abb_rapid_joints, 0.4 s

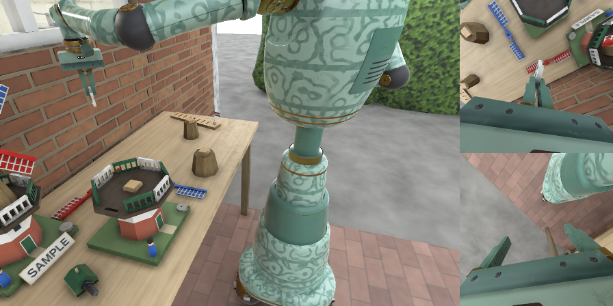R joints -37 -1 18 133 150 119 126, 133 -319 959, -1 0 -100, 0 100 0, 110. L joints 50 64 -38 65 108 -115 18, 439 581 1153, 2 0 -100, 21 98 0, 7. Torso joints 547. Base. Camera -453 779 1402, 65 -56 -51, -66 -75 -1
T_ROB_R: MoveAbsJ [-36.9,-0.5,17.8,132.8,149.7,119.5,125.9], vmax, fine, tool0;
T_ROB_R: g_MoveTo 110.0;
T_ROB_L: MoveAbsJ [49.8,64.4,-38.2,65.3,107.8,-115.1,18.3], vmax, fine, tool0;
T_ROB_L: g_MoveTo 6.8;
Set_torso [547.5];
Set_base [0.0,0.0,0.0];

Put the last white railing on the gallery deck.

T_ROB_R: MoveAbsJ [-36.7,-0.4,17.8,132.6,149.7,119.7,125.9], vmax, fine, tool0;
T_ROB_L: MoveAbsJ [50.5,63.7,-38.6,64.5,107.5,-115.9,18.6], vmax, fine, tool0;
T_ROB_L: g_MoveTo 0.2;
Set_base [-41.0,2.1,10.5];
